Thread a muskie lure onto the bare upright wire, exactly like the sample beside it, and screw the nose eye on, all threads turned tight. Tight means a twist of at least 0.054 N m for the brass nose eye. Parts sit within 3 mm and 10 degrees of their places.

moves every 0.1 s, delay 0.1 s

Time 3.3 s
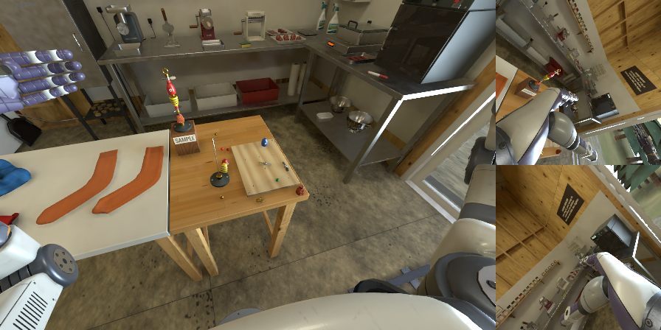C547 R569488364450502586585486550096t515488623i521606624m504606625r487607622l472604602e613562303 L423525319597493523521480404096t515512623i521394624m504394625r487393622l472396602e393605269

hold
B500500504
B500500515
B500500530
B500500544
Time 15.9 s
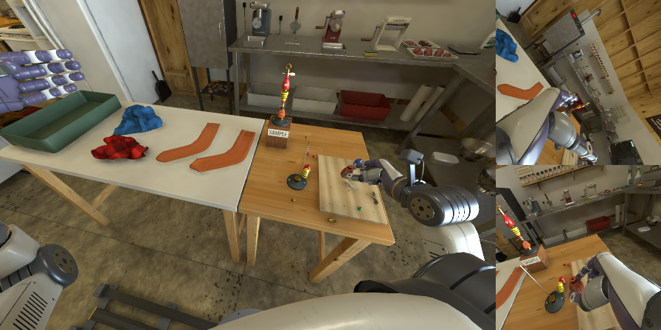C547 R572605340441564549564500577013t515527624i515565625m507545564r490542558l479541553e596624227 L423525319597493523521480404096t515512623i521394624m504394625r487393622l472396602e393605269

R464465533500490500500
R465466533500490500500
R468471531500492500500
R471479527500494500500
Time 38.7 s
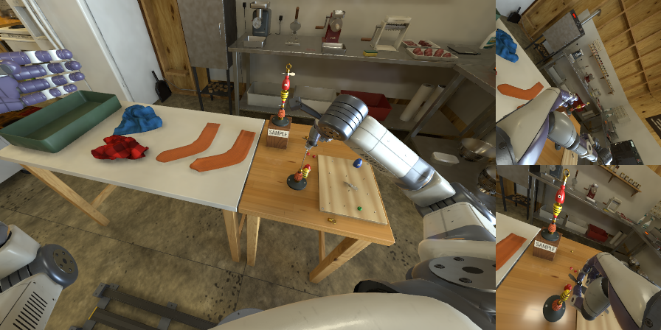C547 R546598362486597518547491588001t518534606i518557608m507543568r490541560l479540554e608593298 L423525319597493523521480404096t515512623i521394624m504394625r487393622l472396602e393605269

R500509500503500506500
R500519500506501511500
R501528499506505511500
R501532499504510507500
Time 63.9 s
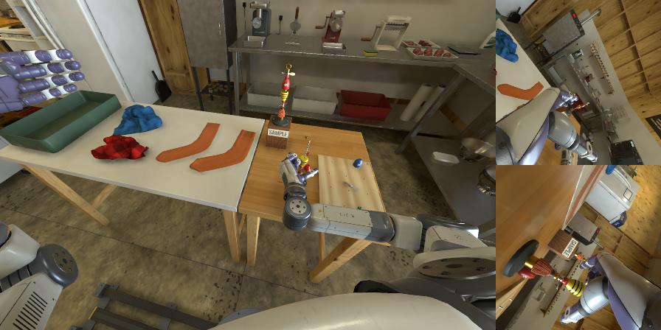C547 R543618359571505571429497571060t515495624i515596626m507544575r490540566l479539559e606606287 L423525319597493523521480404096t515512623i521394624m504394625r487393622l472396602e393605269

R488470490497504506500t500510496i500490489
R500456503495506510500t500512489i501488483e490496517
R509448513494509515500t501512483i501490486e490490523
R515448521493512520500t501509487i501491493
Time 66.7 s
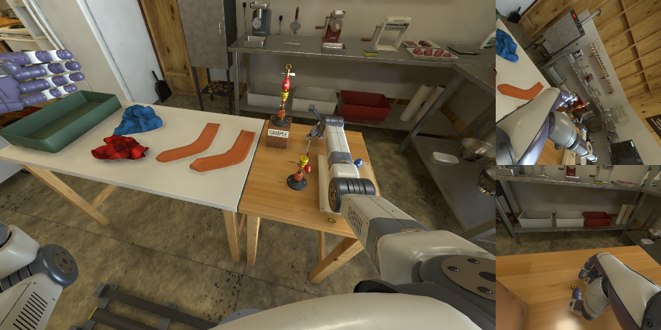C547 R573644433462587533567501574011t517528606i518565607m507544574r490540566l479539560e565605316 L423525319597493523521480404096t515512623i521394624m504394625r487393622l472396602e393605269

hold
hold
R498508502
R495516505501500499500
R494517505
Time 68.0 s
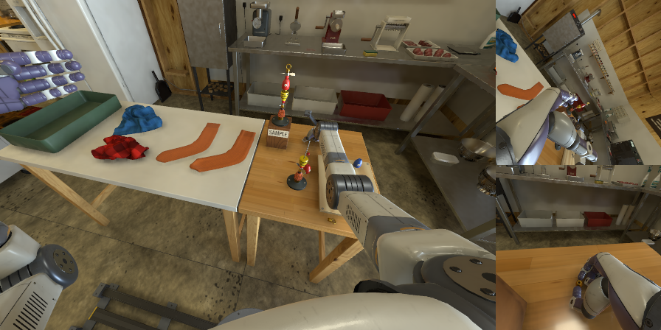C547 R572651434463587534567500574005t517532606i518561608m507544574r490540566l479539560e563604318 L423525319597493523521480404096t515512623i521394624m504394625r487393622l472396602e393605269

Ri501495500
Rt500499499i500499499m500500499r500500499l500500499
Rt500500499m500500497r500500497l500500497
Rt500503499i500498499
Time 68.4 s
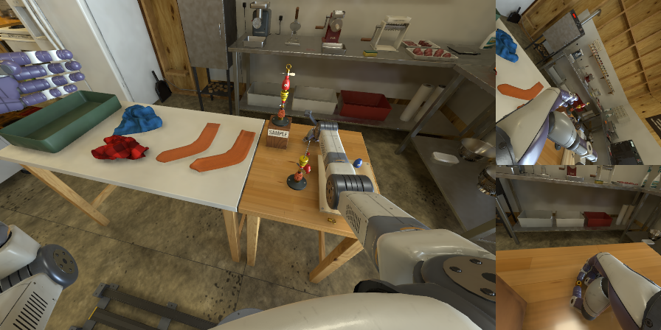C547 R572651434463587534567500574003t518532606i519558608m507544574r490540566l479539559e563604318 L423525319597493523521480404096t515512623i521394624m504394625r487393622l472396602e393605269

Rm500500497r500500497l501500497
Rm500500497r500501498l501501498
Rr500501498
hold
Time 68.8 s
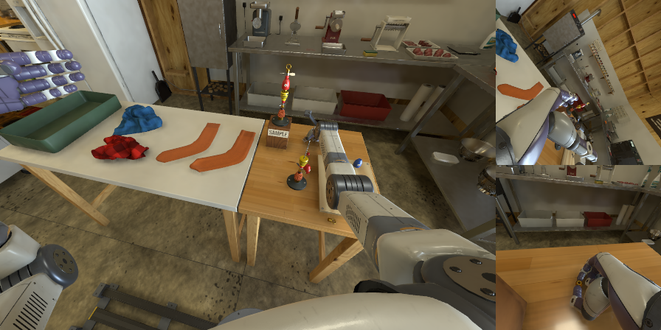C547 R572651434464587534567499574003t517533606i518558608m507544570r490540562l479540556e563604318 L423525319597493523521480404096t515512623i521394624m504394625r487393622l472396602e393605269

R500495499
R500484499
R498473492500499500500
R494466481500497500500
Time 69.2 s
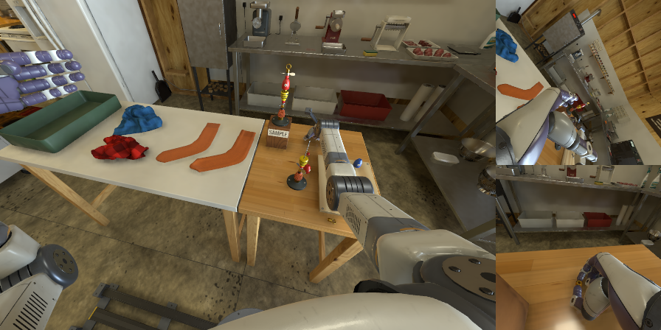C547 R571647434464587534567499574002t517534606i518558608m507544569r490541561l479540555e563605317 L423525319597493523521480404096t515512623i521394624m504394625r487393622l472396602e393605269

R490463469500496500500e510527475
R487461463500495500500
R487462460500495500500
R487462459500495501500
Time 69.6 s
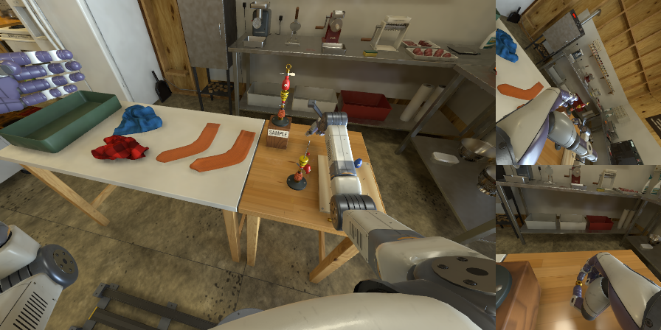C547 R567632421462587532564499577002t517534606i518558608m507544569r490541561l479540555e566614308 L423525319597493523521480404096t515512623i521394624m504394625r487393622l472396602e393605269

R486463458500495501500t501503499i501496498m500500499r500501499l500500499
R486463457500495500500m500500498
R486464457500494500500r500501498
R486465456500494500500l500500499
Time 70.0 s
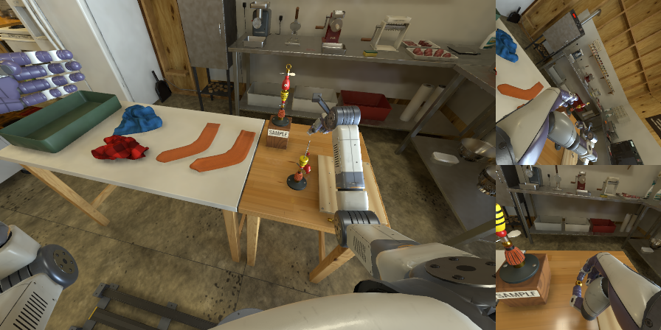C547 R562616404461587531559498581002t518533606i519557608m507544567r490542560l479540554e569621300 L423525319597493523521480404096t515512623i521394624m504394625r487393622l472396602e393605269

R486467455500494500500
R485468454500494500500
R485468454500494500500
R485469453500494500500
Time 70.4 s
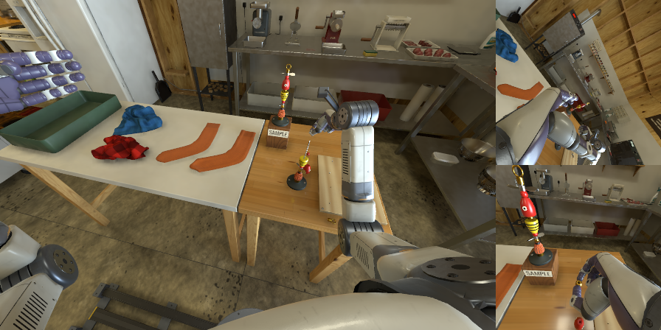C547 R556603385459586529552497585002t518533607i519557608m507544567r490542559l479540554e571624295 L423525319597493523521480404096t515512623i521394624m504394625r487393622l472396602e393605269

R485473455500495500500
R485479458500495500500
R485490466
R485502477
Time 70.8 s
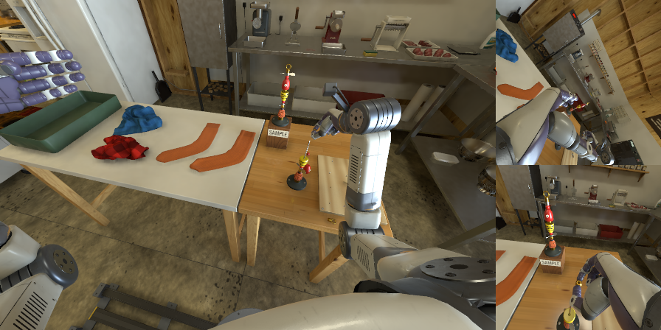C547 R550593367457586527547495588002t518533607i519557608m507544567r490542559l479540554e571625294 L423525319597493523521480404096t515512623i521394624m504394625r487393622l472396602e393605269

R487508487
R493505495i500497499
Rt500502499
Rr499500501l500500501
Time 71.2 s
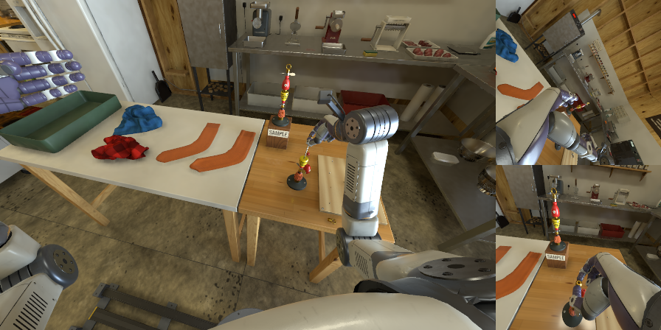C547 R546595362457586526546496589002t518533607i518557608m507544567r490542559l479540554e569627291 L423525319597493523521480404096t515512623i521394624m504394625r487393622l472396602e393605269

Rm500500501
R500500500500499500500
R500501500
R501502500
R501504500
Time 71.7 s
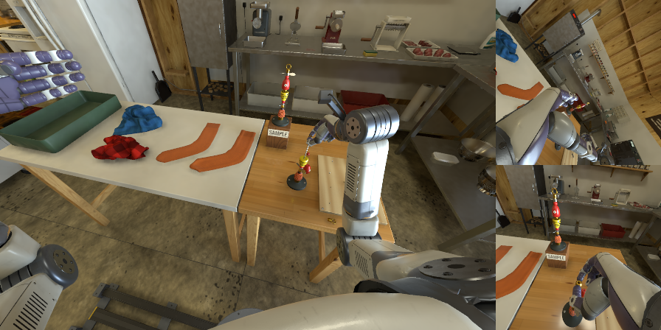C547 R546595362457586526546496589002t518533607i518557608m507544568r490542560l478540555e569627291 L423525319597493523521480404096t515512623i521394624m504394625r487393622l472396602e393605269

R501505500
R500505500
R500505499
R500506499
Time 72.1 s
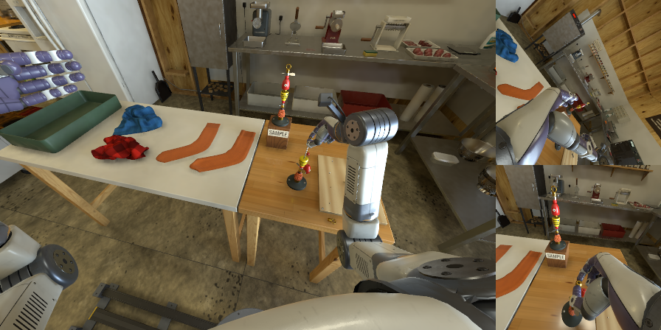C547 R546596362457586526546496589002t518533607i518557608m507544568r490542560l478540555e569628289 L423525319597493523521480404096t515512623i521394624m504394625r487393622l472396602e393605269

R500505500
hold
R500501500
R500501500
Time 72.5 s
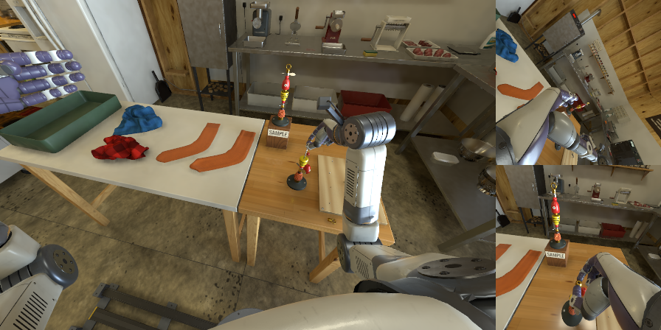C547 R546598362457586526546496589002t518533607i518557608m507544568r490542560l478540555e569629287 L423525319597493523521480404096t515512623i521394624m504394625r487393622l472396602e393605269

hold
hold
R500510500
R500521500
R500531500
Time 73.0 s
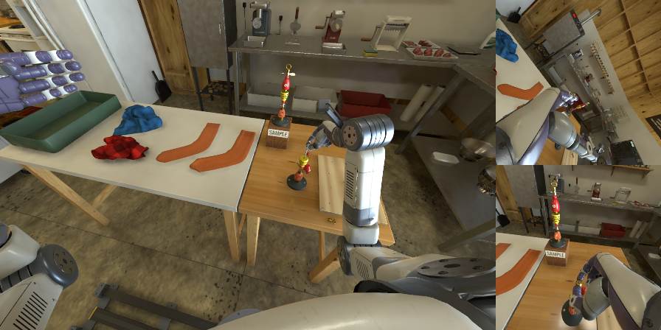C547 R546601362457586526545496589002t518533607i518557608m507544568r490542560l478540555e569630286 L423525319597493523521480404096t515512623i521394624m504394625r487393622l472396602e393605269

R500533500
R500530500
R500522500
R500512500e503503489
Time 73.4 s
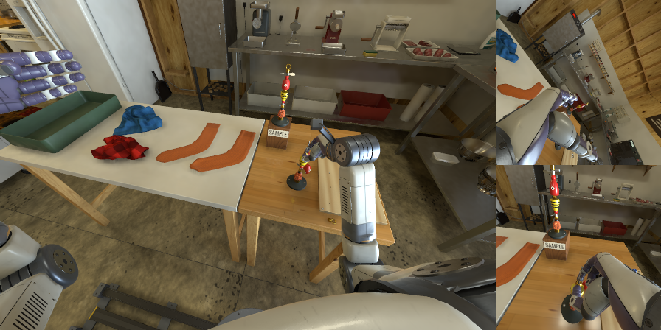C547 R546612362457586526545496589002t518533607i518557608m507544568r490542560l478540555e568635275 L423525319597493523521480404096t515512623i521394624m504394625r487393622l472396602e393605269

hold
hold
hold
Rt499502500i500499501
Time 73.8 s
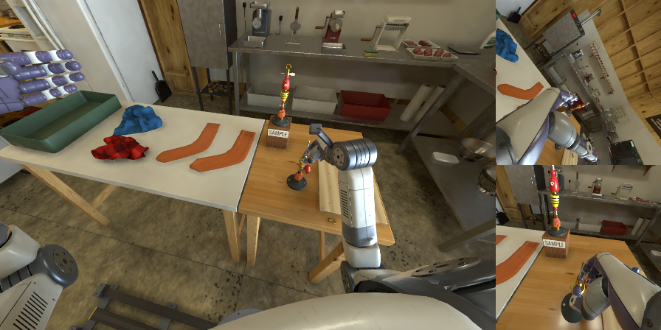C547 R546615362457586526545496589002t518533607i518557608m507544568r490542560l478540555e569635272 L423525319597493523521480404096t515512623i521394624m504394625r487393622l472396602e393605269

Rt500497507i498508511m500500501r500499501
Rt500479516i496527517m499500502r500500502l501500501
Rt493463516i495540514r500500502l501499502
Rt497463509i497543507m500500506r500500502l501499504
